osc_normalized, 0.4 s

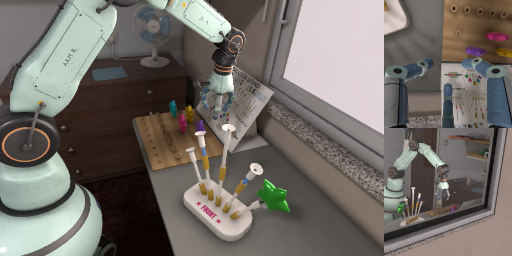R 504 -150 227, 3 10 -99, 83 56 8, 58, tips 0 -38 147, 32 18 146, -32 19 147. Base. Camera -148 -546 652, 66 51 -56, 62 -78 3

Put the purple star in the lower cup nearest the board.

[0.251, 0.450, -0.258, -0.098, 0.035, -0.084, 0.17, 0.000, 0.000, 0.000, 0.000, 0.000, 0.000, 0.000, 0.000, 0.000, 0.000, 0.000, 0.000]
